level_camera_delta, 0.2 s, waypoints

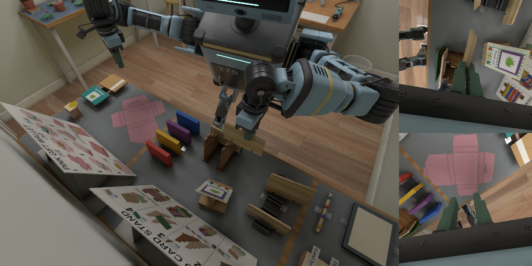R -330 486 730, 0 100 0, -53 0 85, 28. L 136 532 398, 3 100 -2, -58 0 -81, 4. Base. Camera 785, -2 79 61, 100 3 0

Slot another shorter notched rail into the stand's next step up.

R500500500 L476507544500500500496 B500500500
